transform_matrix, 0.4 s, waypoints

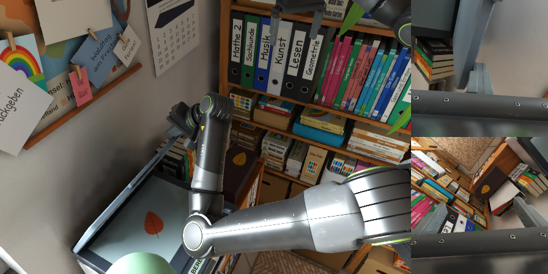R 593 120 758, 0 0 -100, 0 100 0, 110. L 564 488 533, 51 52 -68, 31 63 71, 0. Camera -86 560 1105, 71 -20 -67, -28 -96 -2
right matrix: -1.000 -0.001 -0.004 0.593 -0.001 1.000 -0.003 0.120 0.004 -0.003 -1.000 0.758; gripper: 0.110
left matrix: -0.801 0.307 0.514 0.564 0.575 0.634 0.518 0.488 -0.167 0.710 -0.684 0.533; gripper: 0.000

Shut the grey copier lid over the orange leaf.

right matrix: -1.000 -0.001 -0.004 0.594 -0.001 1.000 -0.003 0.120 0.004 -0.003 -1.000 0.759
left matrix: -0.784 0.365 0.502 0.509 0.602 0.644 0.473 0.434 -0.150 0.673 -0.724 0.467
